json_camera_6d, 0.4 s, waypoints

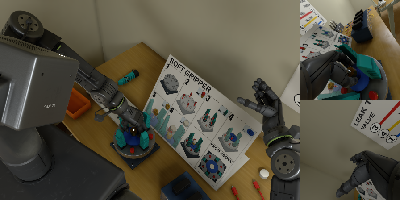R 253 -22 729, -71 -65 29, 67 -48 57, 81, tips 13 -10 103, 18 89 104, 3 90 105, -11 90 102, -24 88 86. L -59 114 1043, -1 63 78, -95 -25 19, 33, tips 13 -16 104, 20 -62 105, 5 -62 105, -8 -34 55, -18 -33 50. Base. Camera 998, 0 -62 -78
{"right": {"position": [0.253, -0.022, 0.729], "rotation": [0.231, -0.597, -0.769, 0.668, -0.477, 0.571], "gripper": 0.081, "thumb": [0.013, -0.010, 0.103], "index": [0.018, 0.089, 0.104], "middle": [0.003, 0.090, 0.105], "ring": [-0.011, 0.090, 0.102], "little": [-0.024, 0.088, 0.086]}, "left": {"position": [-0.059, 0.114, 1.043], "rotation": [-0.309, 0.740, -0.598, -0.951, -0.246, 0.187], "gripper": 0.033, "thumb": [0.013, -0.016, 0.104], "index": [0.020, -0.062, 0.105], "middle": [0.005, -0.062, 0.105], "ring": [-0.008, -0.034, 0.055], "little": [-0.018, -0.033, 0.050]}, "base": [0.000, 0.000, 0.000]}

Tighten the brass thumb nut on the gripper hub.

{"right": {"position": [0.251, -0.023, 0.729], "rotation": [0.229, -0.597, -0.769, 0.669, -0.478, 0.570], "gripper": 0.081, "thumb": [0.013, -0.010, 0.103], "index": [0.018, 0.089, 0.104], "middle": [0.003, 0.090, 0.105], "ring": [-0.011, 0.090, 0.102], "little": [-0.024, 0.088, 0.086]}, "left": {"position": [-0.060, 0.113, 1.044], "rotation": [0.122, 0.776, -0.619, -0.993, 0.091, -0.081], "gripper": 0.033, "thumb": [0.013, -0.016, 0.104], "index": [0.020, -0.063, 0.105], "middle": [0.005, -0.062, 0.105], "ring": [-0.008, -0.034, 0.056], "little": [-0.017, -0.033, 0.049]}, "base": [0.000, 0.000, 0.000]}
